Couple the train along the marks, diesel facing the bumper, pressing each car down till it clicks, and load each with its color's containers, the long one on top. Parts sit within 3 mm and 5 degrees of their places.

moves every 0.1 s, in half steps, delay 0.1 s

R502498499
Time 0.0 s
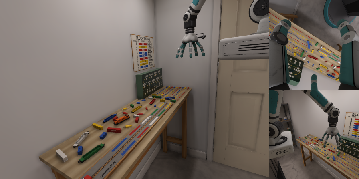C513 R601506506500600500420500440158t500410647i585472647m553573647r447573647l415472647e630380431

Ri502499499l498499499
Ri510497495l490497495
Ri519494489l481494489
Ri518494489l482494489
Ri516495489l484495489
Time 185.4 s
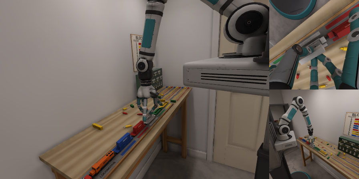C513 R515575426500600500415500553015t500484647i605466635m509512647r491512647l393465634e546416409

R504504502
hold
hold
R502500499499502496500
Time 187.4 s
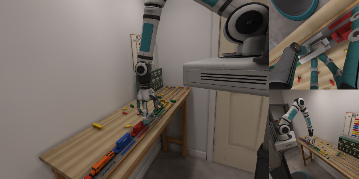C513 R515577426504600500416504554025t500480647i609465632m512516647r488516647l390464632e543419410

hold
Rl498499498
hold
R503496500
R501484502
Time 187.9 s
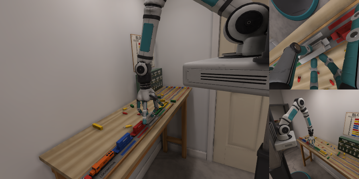C513 R515577426504600500416504554025t500480647i612463630m512516647r488516647l387463629e543419410

R500470507500498500500t500499500i500500499m500501500r500501500
R490468537500484500500
R477474571498468501500i501500499
R466484596498456501500i504499496
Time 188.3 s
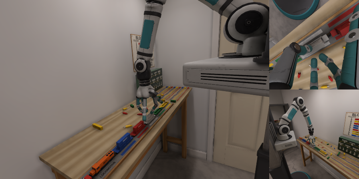C513 R513572431504600500412503547026t500479647i610464632m512517647r488517647l387463629e547417412

R463492606498452501500i504499496
R462496608500452503500
R462498608500452503500i503499497
R462500608500452503500
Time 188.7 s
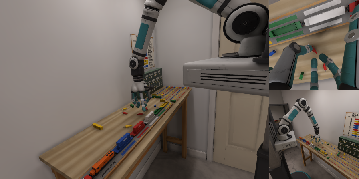C513 R504571454503600500401503515026t500479647i610464631m512517647r488517647l387463629e546423422

R463502610501450502500
R463504610501450502500
R463510606500452503500
R466522596501456504500
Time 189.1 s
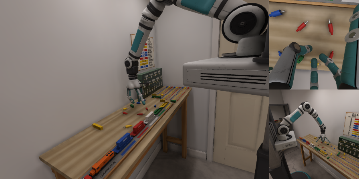C513 R497572474502600500402502483026t500479647i611464630m512517647r488517647l387463629e545432430

R472530581502462503500
R483532549501476502500
R495530521
R501518504
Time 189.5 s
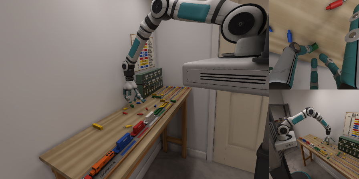C513 R490578491501600499410500457026t500479647i612464630m512517647r488517647l387463629e543446438

R502504499503500500500
hold
R502498499
R503500500
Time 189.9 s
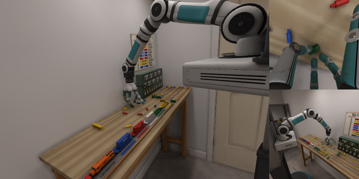C513 R490580492501600500410501456026t500479647i612464630m512517647r488517647l387463629e542448438

R502508499500502500500
R500518500
R500522500500502500500
R502518499t500503500i501500499m499498500r501498500
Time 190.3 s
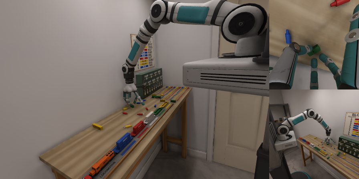C513 R490582492501600500410501457026t500479647i612464630m512517647r488517647l387463629e541449439

R503512498t500506500m497495500r503496500
R504506499r503496500
R503500500t500506500m497495500r503495500
Rt500506500m496495500r503495500
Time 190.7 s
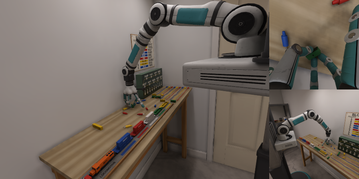C513 R490586492501600500409501458019t500484647i610464631m510514647r490514647l387463629e541452439

Rt500502499m499498499r501499499
Rt500503498i501499499m498497498r502498498l501501501
Rt500503497i500499500l502501502
Ri499500500r501498498l503501503
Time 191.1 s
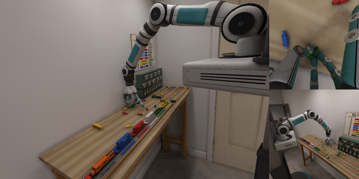C513 R490586492501600500409501458016t500485648i610464632m509513648r491513647l388463630e541452439

R503494500i499501501m499498498l503501503
R503480500
R506464495500504503500i497501503
R527454473500518503500
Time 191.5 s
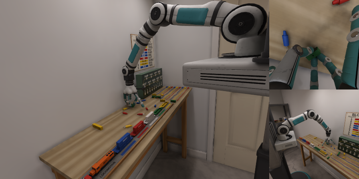C513 R490584492501600500409501458016t500485647i610465632m509513647r491513646l391465633e541451439

R550454449500534500500i498500501r500498500
R569466431499546498500i501500499
R578480419499554498500
R582490416500556500500
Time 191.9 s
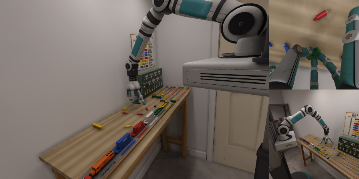C513 R498576483500600500402500478016t500485647i605466636m509513647r490513647l391465633e546436435

R582494416500556500500
R582498416499556498500
R581500417499556498500
R577504422498554501500
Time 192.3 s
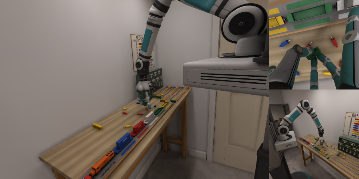C513 R515575465500600501402500520016t500485647i606466636m509513647r490513647l391465633e552424428

R569508431498548501500
R548516453499532498500
R524518475499516498500
R509514491
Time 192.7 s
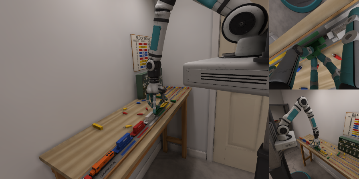C513 R529577450500600500415500552016t500485647i606466636m509513647r490513647l391465633e554420425

hold
hold
hold
R502500496504500499500m500497499r501497498
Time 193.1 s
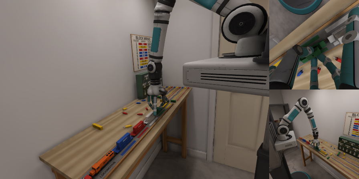C513 R530579450501600500415501553016t500485647i606466636m509513647r490513647l391465633e554420426

R500504493507500500500
R501508494
R500510497
R502510499
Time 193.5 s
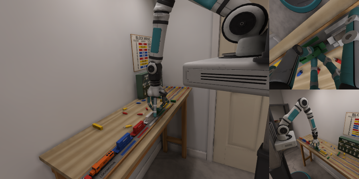C513 R529580449501600503415499553016t500485647i606466636m510513647r491513646l391465633e553420425

R502506499t500503499i502499498m499498500r501499500
Rt500501500i501500499m500499500r500499500
Rt500500499i501500500m500501500r500501500
Rt500500499m501501500
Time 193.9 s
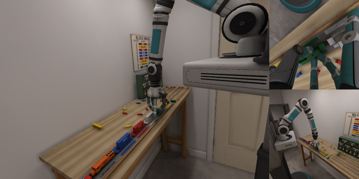C513 R529581449501600503415499553016t500484648i604466637m509512646r491513647l391465633e552421425

Rt500499499m502502500r499501499
Rt500499500i501500500r499501500
Rt500497500i498500501m503504501r497503500
Rt500497500i499500501m504505501r498503500
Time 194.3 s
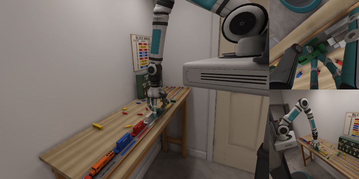C513 R529581449501600503415499553018t500482647i606466635m510513645r490514646l391465633e552422425

Ri499500500m505506502r499502500
Ri503499498m505506502
Rt500499500i506498495m501501501l498499498
Ri505498496m499499500r499500501l497499497
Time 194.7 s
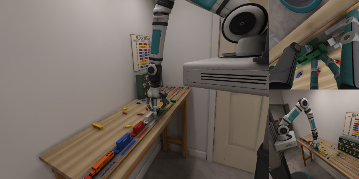C513 R529581449501600503415499553027t500480647i604466637m514519647r489516646l391465633e552422425

Rm498498500l497499497
Ri504499496l497499497
Ri504499496l496499496
R503496500
R503482500i506498495
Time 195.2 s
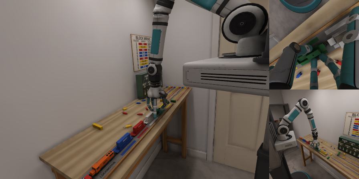C513 R529581449501600503415499553026t500479647i607466635m513517647r488516647l391465632e552422425

R509468506500506500500r500501500
R527468530501526502500
R547478555500550503500
R560488573498564501500i503499497
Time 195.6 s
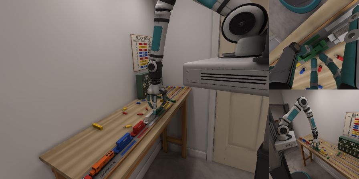C513 R531577451501600503420499560026t500479647i611464631m512517647r488517647l390465632e556418425

R564494579498568501500
R567496582498570501500
R568498581498570501500
R567498582501570502500
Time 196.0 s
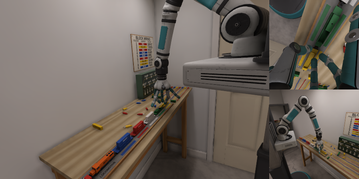C513 R546575470500600501464499593026t500479647i611464631m512517647r488517647l390465632e568419435

R567500582500570500500
R567502582500570500500
R566504581500570500500
R561508574500566500500
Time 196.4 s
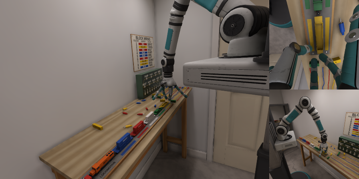C513 R558575486500600500508500600026t500479647i611464631m512517647r488517647l390465632e575422442

R554512565500558500500
R536518543500540500500
R518520522500520500500
R507514507502506499500
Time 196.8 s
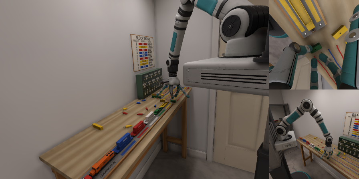C513 R569579500499600499550501587026t500479647i611464631m512517647r488517647l390465632e582429450

hold
hold
R499496498500500500500
R499498498
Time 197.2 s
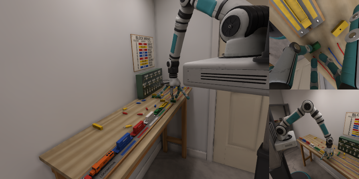C513 R570580500500600500551500586026t500479647i611464631m512517647r488517647l390465632e582430450

R500500497
R500510497
R499518498
R499522498
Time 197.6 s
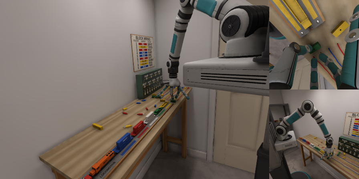C513 R570581500500600500551500586026t500479647i611464631m512517647r488517647l390465632e582430450

R499518498t500503500i501499498m498498500r501498500
R502512499t500506500m496495500r503495500
R502506499
Rt500506499m496495499r504495499
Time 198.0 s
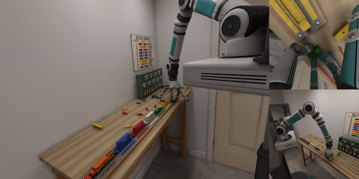C513 R569586500500600500551500586020t500483647i609464632m510514647r489515647l390465632e581434453

Rm496495499r504495499
Rm498497498r502498498l497499497
Rt500503498i502500498r501498498l499499499
Ri502500499
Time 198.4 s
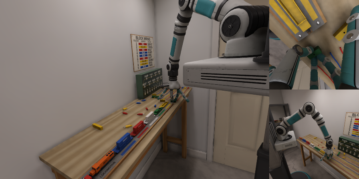C513 R569586500500600500551500586015t500484647i608464633m509512648r491513647l390465632e581434453

Ri501500499m499498499l500499500
Rl501500500
hold
Ri498501502l500501500
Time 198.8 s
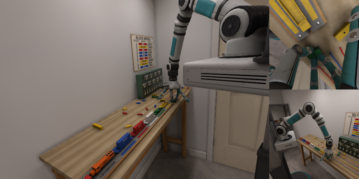C513 R569586500500600500551500586015t500484647i609465633m509513647r491513646l391464632e581434453

R500498497i497501502l503501502
hold
hold
hold
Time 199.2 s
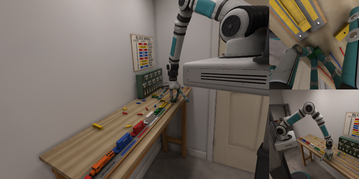C513 R569586500500600500551500586015t500485647i606466635m509513647r491513646l394465635e581434452

R500484497
R499466496500496500500m500497499r500498500
R486450481500480500500
R471446464500462500500
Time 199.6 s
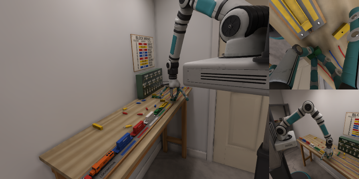C513 R569581500500600500548500587015t500485647i606466635m509512647r491513647l395465635e581431451

R457458444500444500500
R448474434500430500500
R444486429500426500500
R444490429500426500500
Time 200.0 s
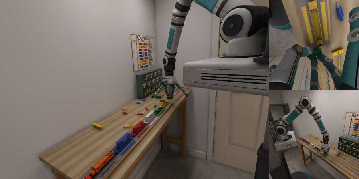C513 R559574488500600500507500600015t500484647i606466635m509512647r491513647l395465635e577422442

R445494427498426501500
R445498427498426501500
R443500428500426500500
R444500429500426500500
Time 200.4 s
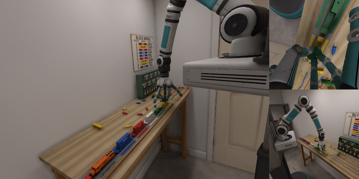C513 R545573470501600500447500585015t500484647i606466635m509512647r491513647l395465635e567418433

R450504435498432501500
R457508444498440501500
R471514464498460501500
R488516479498480501500
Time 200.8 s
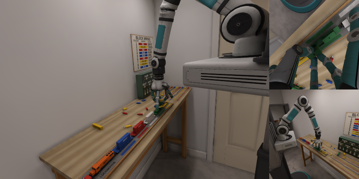C513 R536574459501600500418500557015t500484647i606466635m509512647r491513647l395465635e561418429

R500512493
hold
R503498500
hold
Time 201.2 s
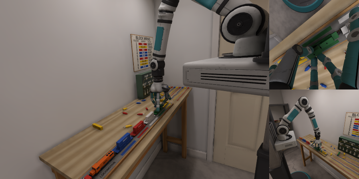C513 R535577458500600500415500553015t500484647i606466635m509512647r491513647l395465635e559419429

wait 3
R503498500
hold
hold
R501502502502502503500
R501506502504502505500
R503508500502502503500
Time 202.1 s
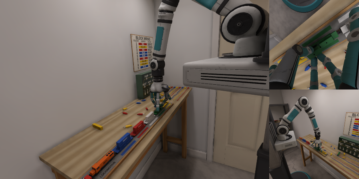C513 R535577458499600501416499554015t500484647i606466635m509512647r491513647l395465635e559419429

R502508499
R500508497
R499506496
R500508497
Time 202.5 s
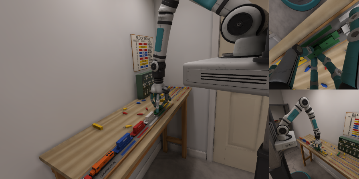C513 R535579458498600501416498555015t500484647i606466635m509512647r491513647l395465635e558420430

R502510499
R503510500
R504508502t500502499
Rt500501500m500499500r500499500
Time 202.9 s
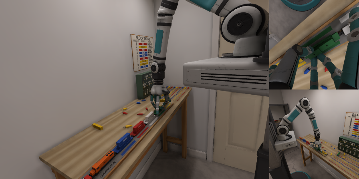C513 R535581458498600501416498555015t500484647i606466635m509512647r491513647l395465635e557422431

Rt500499500m500501500r500501500
Rr499501500
Rm501501500r499501500
Rt500499500m501501500r499501500
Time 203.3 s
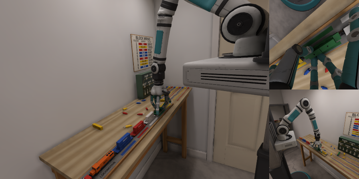C513 R535582458498600501416498555017t500483647i606466635m509513647r491514647l395465635e557423432

Rt500496500m502503500r498503500
Rt500495500m503503500r497504500
Ri501500499m503503500r498503500l499500499
Rt500499500i504499497m502502500l496499497
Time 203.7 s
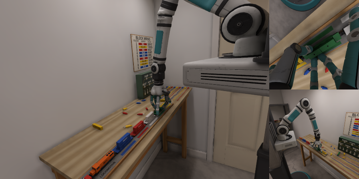C513 R535582458498600501416498555023t500480647i606466635m511515647r489516647l395465635e557423432

Ri505498496l495498496
Ri505498496m500500499r500499500
Ri504499497l496499497
hold
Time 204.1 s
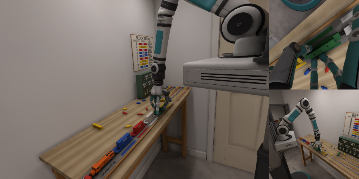C513 R535582458498600501416498555026t500479647i613464629m512516646r488517647l388463630e557423432

Rr500500499
R502496499
R502484499
R504470505500504500500
R509468533498520501500
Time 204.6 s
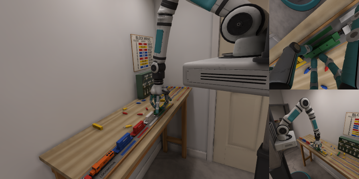C513 R535580458498600501416498555026t500479647i613464629m512516646r488517646l388464630e558422431

R515474566500538503500
R518484590500550503500
R521490601500556503500
R522494602498558501500
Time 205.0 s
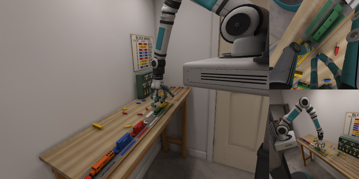C513 R537575473497600501436497576026t500479647i613464629m512516646r488517646l388464630e563420433

R522496602500558503500
R522498602500558503500
R522498602500558503500
R520500604500556503500
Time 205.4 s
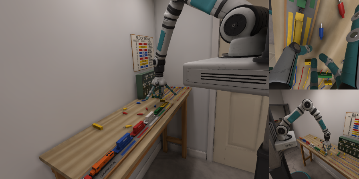C513 R541575495496600501474497596026t500479647i613464629m512516646r488517646l388464630e568426442

R520500604500556503500
R521502601500558503500
R520504599500558503500
R519510592500554503500
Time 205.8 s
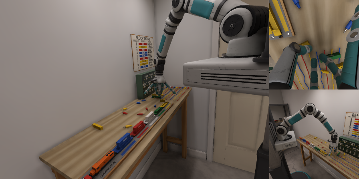C513 R545575517495600502516499599026t500479647i613464629m512516646r488517646l388464630e572435451

R516514580500546503500
R510520552500530503500
R506520525501514502500
R502514506i501499499
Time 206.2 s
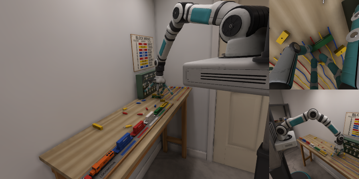C513 R548580532494600502544501590026t500479647i612463630m512516646r488517646l388464630e575448458

hold
Ri502500499
hold
hold
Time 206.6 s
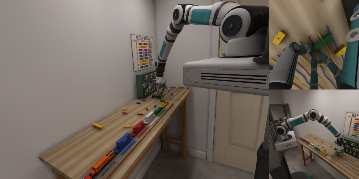C513 R548581532493600503544500590026t500479647i611463631m512516646r488517646l388464630e575449459

R499508496
R499518496
R498522497i502500498
R499518498t500503499m499499500r501499500
